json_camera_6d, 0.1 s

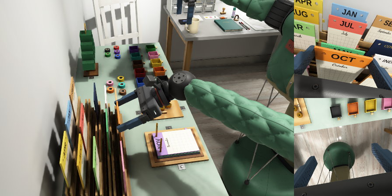R 156 -347 1033, -1 78 62, -24 -61 76, 110. L -82 51 747, -90 42 15, -16 -62 77, 104. Camera 684, 1 -78 -62
{"right": {"position": [0.156, -0.347, 1.033], "rotation": [-0.972, 0.142, -0.190, -0.237, -0.607, 0.759], "gripper": 0.110}, "left": {"position": [-0.082, 0.051, 0.747], "rotation": [-0.413, -0.667, -0.620, -0.163, -0.616, 0.771], "gripper": 0.104}}

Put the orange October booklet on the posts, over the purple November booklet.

{"right": {"position": [0.156, -0.347, 1.033], "rotation": [-0.972, 0.141, -0.190, -0.237, -0.607, 0.759], "gripper": 0.110}, "left": {"position": [-0.081, 0.016, 0.720], "rotation": [-0.420, -0.665, -0.618, -0.163, -0.615, 0.772], "gripper": 0.100}}
